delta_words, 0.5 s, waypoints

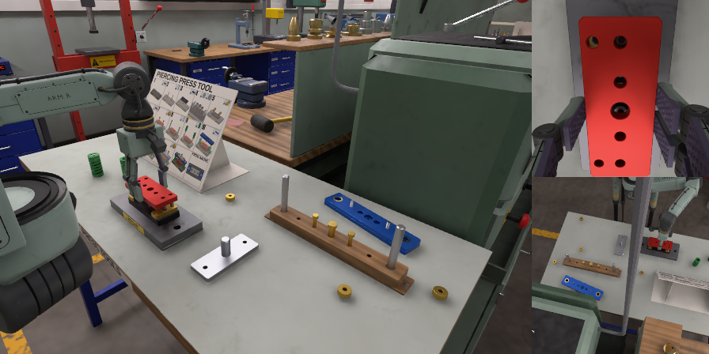R -267 395 682, 0 100 0, -69 1 -73, 58. Base. Camera 485, 1 47 88, 100 -2 0

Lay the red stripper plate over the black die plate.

R down 11 near 1 tipaway 0 close 10 B500500500
